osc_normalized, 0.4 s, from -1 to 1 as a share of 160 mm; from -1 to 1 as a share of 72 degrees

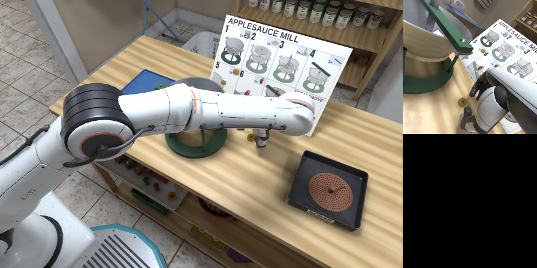R 732 -261 31, 1 3 -100, 75 66 3, 15, tips 23 39 158, 25 89 154, 9 62 103, -14 57 92, -30 56 83. Base. Camera 212 -464 729, 46 40 -79, 62 -79 -3

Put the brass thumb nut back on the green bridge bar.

[-0.004, -0.001, -0.013, -0.001, -0.001, 0.002, 0.71, 0.006, 0.018, -0.001, -0.002, -0.006, 0.002, 0.000, 0.000, -0.008, 0.000, 0.000, 0.000, 0.000, 0.000, 0.000, 0.000, 0.000, 0.000]
